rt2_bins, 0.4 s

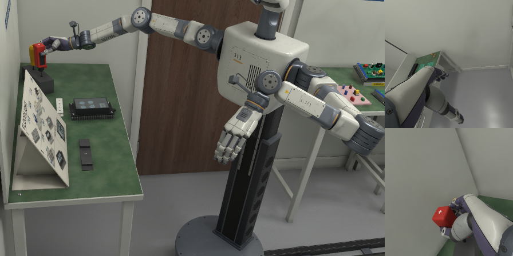R 354 -957 199, 90 -14 -42, -15 -99 1, 36, tips 16 22 124, 21 73 125, 4 73 125, -12 72 121, -28 71 109. L 526 214 375, 0 0 -100, -100 0 0, 96, tips 15 12 123, 21 -106 124, 4 -106 125, -13 -107 122, -28 -104 102. Base. Camera 1523 749 1130, -70 -48 -53, -63 76 14

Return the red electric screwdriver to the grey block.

0 128 128 125 128 128 128 199 128 128 128 128 128 128 128 128 128 128 128 128 128 128 128 128 128 128 128 128 128 0 128 128 128 128 128 128 128 128 128 128 128 128 128 128 128 128 128 128
